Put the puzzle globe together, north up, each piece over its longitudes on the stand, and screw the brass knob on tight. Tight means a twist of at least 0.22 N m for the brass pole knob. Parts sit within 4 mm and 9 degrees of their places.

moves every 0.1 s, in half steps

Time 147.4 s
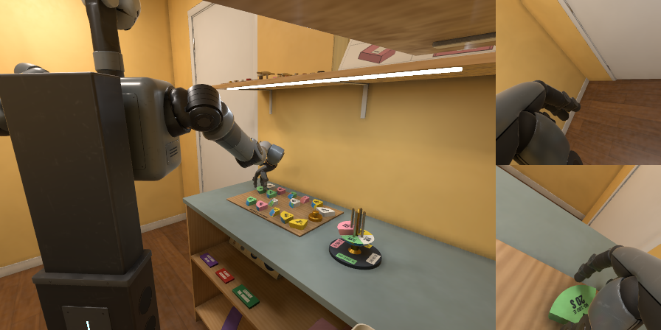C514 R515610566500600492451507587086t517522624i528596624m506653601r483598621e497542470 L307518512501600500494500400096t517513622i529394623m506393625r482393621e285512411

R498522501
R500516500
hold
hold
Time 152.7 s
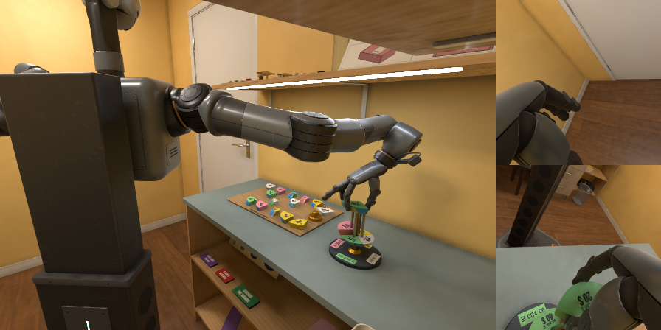C514 R582573420505600498402506520071t516532623i527587625m506653601r484587621e529514377 L307518512501600500494500400096t517513622i529394623m506393625r482393621e285512411

R497512499
R499512498499500498500
R500512500
R500514500
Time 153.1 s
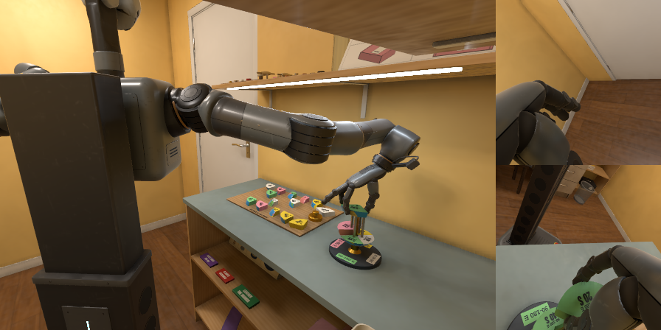C514 R582576420507600498402507520071t516532623i527587625m506653601r484587621e529515376 L307518512501600500494500400096t517513622i529394623m506393625r482393621e285512411

R500524500
R500536500500498500500
R500548500
R500556500500498500500
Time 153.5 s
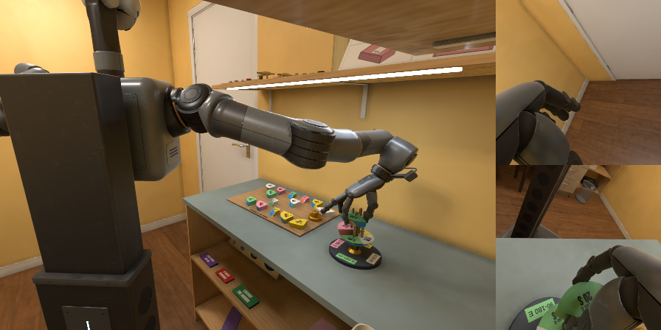C514 R582585420506600498402507519071t516532623i527587625m506653601r484587621e529518378 L307518512501600500494500400096t517513622i529394623m506393625r482393621e285512411

R502552499500498500500
R500544500e502510511
R499530498
R499516498502504499500
